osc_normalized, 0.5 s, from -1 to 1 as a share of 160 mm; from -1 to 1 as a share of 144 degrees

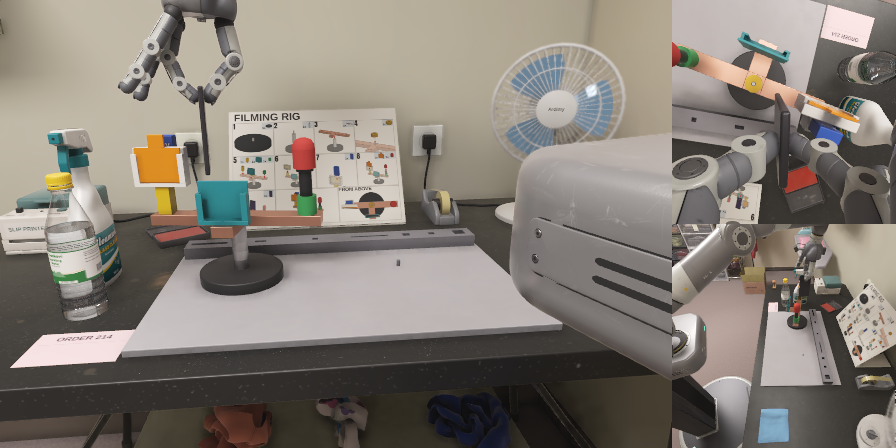R 735 244 324, -13 12 -98, 19 98 9, 2, tips 0 -15 175, 30 103 174, 0 11 178, -30 94 177. Camera -33 357 330, 87 -39 -30, -42 -91 -2

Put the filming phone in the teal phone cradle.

[-0.303, 0.009, 0.066, -0.001, -0.001, 0.284, 1.00, 0.000, 0.000, 0.000, 0.000, 0.000, 0.000, 0.000, 0.000, 0.000, 0.000, 0.000, 0.000]
